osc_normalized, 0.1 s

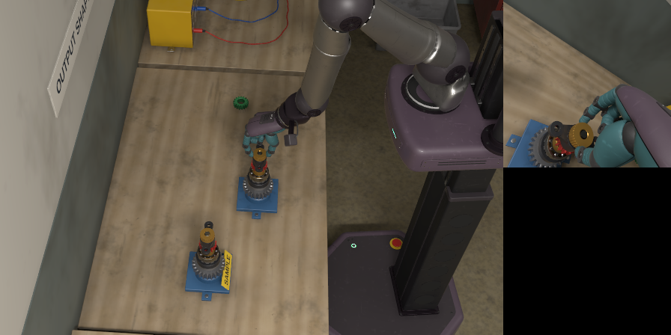R 452 -17 187, 0 0 -100, 96 -29 0, 15, tips 10 25 125, 21 66 126, 7 44 69, -10 42 62, -22 41 56. Base. Camera 576 1091 1536, -6 -62 -78, -100 7 2

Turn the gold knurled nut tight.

[0.000, 0.000, 0.000, 0.000, 0.000, 0.000, 0.98, 0.006, 0.001, -0.003, 0.000, 0.000, 0.000, 0.000, 0.000, 0.000, 0.000, 0.000, 0.000, 0.000, 0.000, 0.000, 0.000, 0.000, 0.000]
